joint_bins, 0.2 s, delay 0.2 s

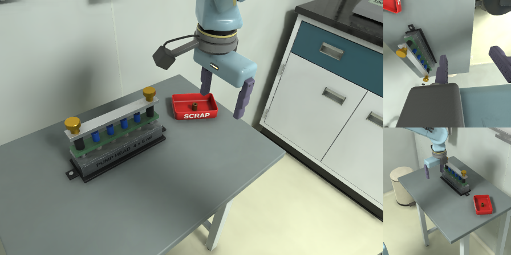R joints -21 29 -25 98 -4 66 61, 566 28 237, 0 0 -100, -100 -2 0, 72. Torso joints 529. Camera 297 335 527, 50 -52 -69, -65 -75 8

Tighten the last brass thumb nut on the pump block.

done
